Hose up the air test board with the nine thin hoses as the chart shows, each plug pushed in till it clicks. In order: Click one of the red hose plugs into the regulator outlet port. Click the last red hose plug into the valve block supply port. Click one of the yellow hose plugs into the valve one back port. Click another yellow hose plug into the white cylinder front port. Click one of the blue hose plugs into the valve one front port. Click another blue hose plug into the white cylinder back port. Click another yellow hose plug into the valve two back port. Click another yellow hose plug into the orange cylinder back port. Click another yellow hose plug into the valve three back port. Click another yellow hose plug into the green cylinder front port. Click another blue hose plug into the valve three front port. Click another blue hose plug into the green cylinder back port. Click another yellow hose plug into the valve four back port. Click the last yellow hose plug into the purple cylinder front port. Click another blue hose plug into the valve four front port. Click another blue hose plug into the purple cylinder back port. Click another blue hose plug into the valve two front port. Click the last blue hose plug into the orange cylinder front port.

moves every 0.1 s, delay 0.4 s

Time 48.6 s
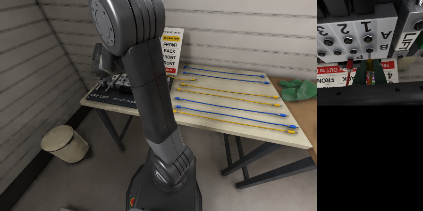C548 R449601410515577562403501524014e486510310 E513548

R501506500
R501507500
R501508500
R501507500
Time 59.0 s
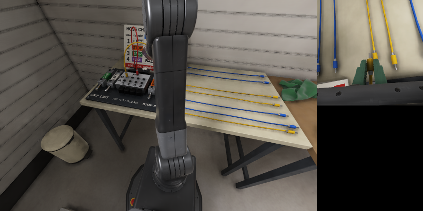C548 R530601404555583505466528410014e504510320 E513548

R461496483512511509500
R460496483512511509500
R460496483511510510500
R460495485511510510500
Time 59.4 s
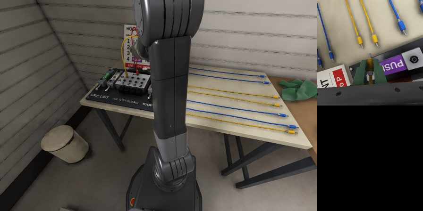C548 R513598397545588513448538423014e502507309 E513548

R459495487511511511500
R458495489511511511500
R459494490510511511500
R459494493509511511500
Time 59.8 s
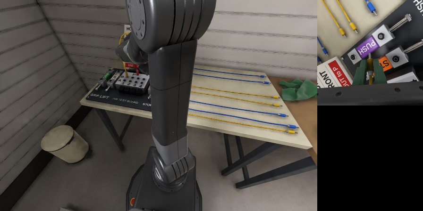C548 R495596390536591522431542441014e503505299 E513548

R458494496510511511500
R458495498510511511500
R459495500509511511500
R459495504509511511500
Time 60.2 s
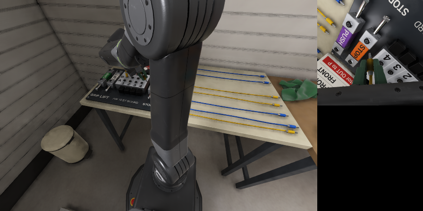C548 R478594386527591531418538458014e503504295 E513548

R460496506509512510500
R461497509509512510500
R462498511510512510500
R463499513510512510500
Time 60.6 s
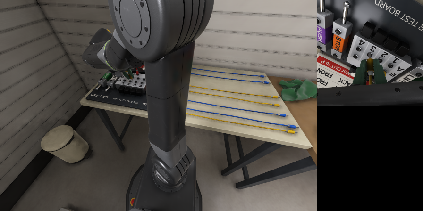C548 R457592386518589542406527481014e499505295 E513548

R464502515510512509500
R466506517511512508500
R470510516511511507500
R479515512508508506500
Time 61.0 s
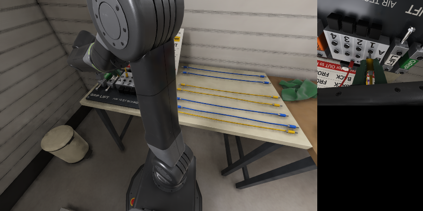C548 R442591390515585550401516501014e493506298 E513548

R488518508505505504500
R496515504503503502500
R500510501
hold
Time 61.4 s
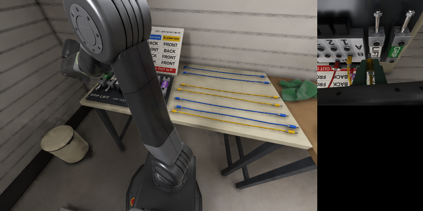C548 R428595398515578560402504520014e481510305 E513548

hold
hold
R501500500
hold
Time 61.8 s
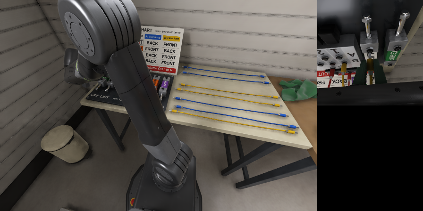C548 R425601399516576563403500524014e476513308 E513548

R502500501
hold
hold
hold
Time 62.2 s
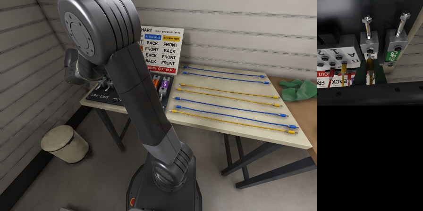C548 R426601399516577562403500524014e476513308 E513548

hold
hold
hold
hold
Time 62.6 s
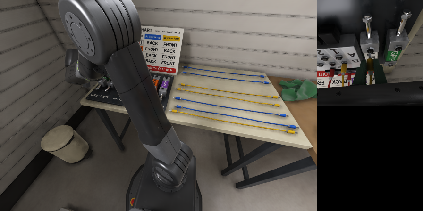C548 R426601400516577562403500524014e476513308 E513548

hold
hold
R500500500
R499501501
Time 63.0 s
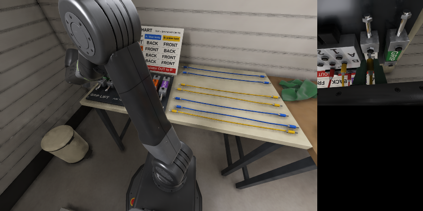C548 R426601400516577562403501524014e476513308 E513548

R500503501
R501504500
R501505500
R500505500
R501505500
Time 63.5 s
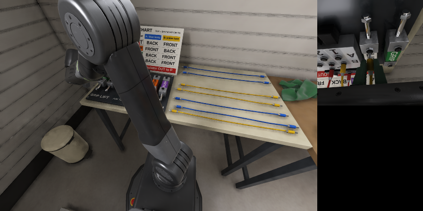C548 R425602400516577562403501524014e475513309 E513548

R501507500499500501500
R501508501
R501507501
R501509501
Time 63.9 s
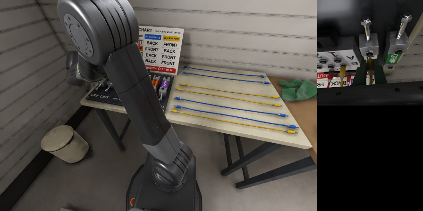C548 R425603400516576563403501524014e474514310 E513548

R501511501
R501513501498500500500
R501513501
R501513501
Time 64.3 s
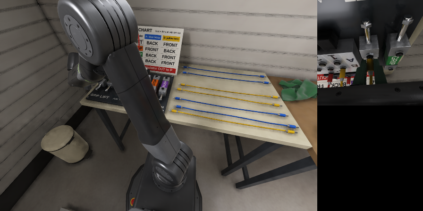C548 R425605400515576563403500524014e474514310 E513548

R500500501500500500500
R501500501498500500500
hold
hold
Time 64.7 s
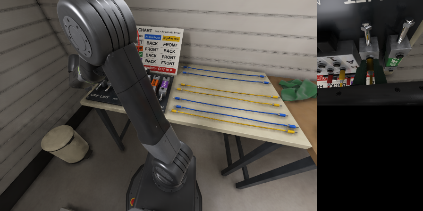C548 R425606401515576563403500524014e473514311 E513548

hold
hold
hold
hold
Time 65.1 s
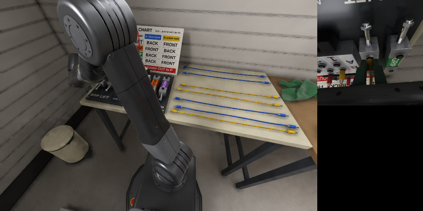C548 R425606400516577562403500524014e473514310 E513548

hold
hold
R501501500499500500513
hold
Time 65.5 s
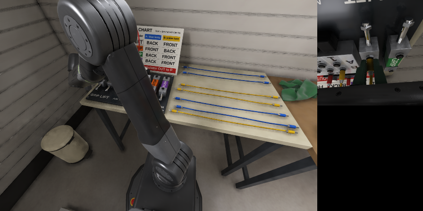C548 R425606400516577562403500524014e474514310 E513548

hold
hold
hold
R501499499
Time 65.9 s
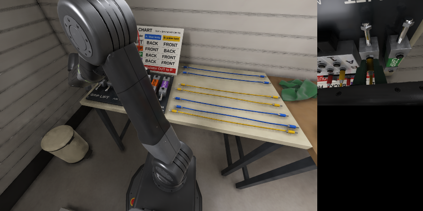C548 R425606400516577562403500524014e473514310 E513548

R500496495
R499493490500500501500
R501491483499501502500
R505489476497503503500
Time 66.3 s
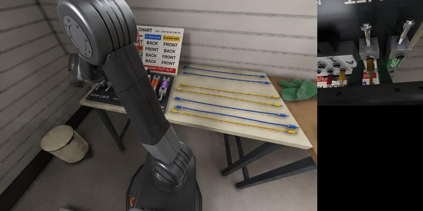C548 R425606400516577561403501524027e474514310 E513548

R518490476494506506500
R532492480492509509500
R542493487491510511500
R545494492491510512500
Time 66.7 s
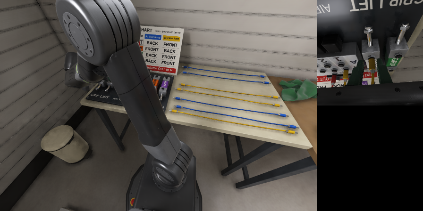C548 R426603393515579560403499526027e477512305 E513548

R547495496492511512500
R548496498492511511500
R547496501492511512500
R547495503493511512500
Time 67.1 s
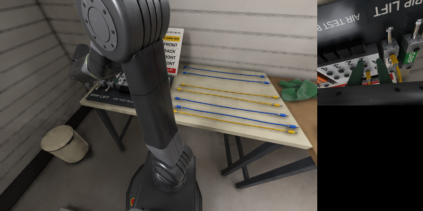C548 R440600387510587549408489538027e488507300 E513548

R547495505493511512500
R547496507493511512500
R546497510493511512500
R546497514493511512500
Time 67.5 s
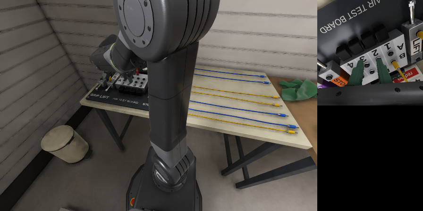C548 R463598387498593536421477557027e504504293 E513548

R545498518493511511500
R543499521493512511500
R542499523493512511500
R542500524492511511500
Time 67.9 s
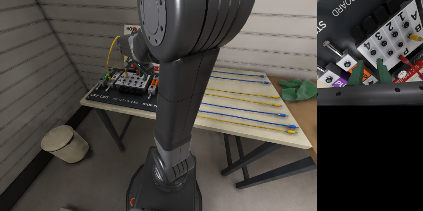C548 R483596391485595528437469572027e509503292 E513548

R541502525492510511500
R540503525492511511500
R540503525491511511500
R540504524491511511500
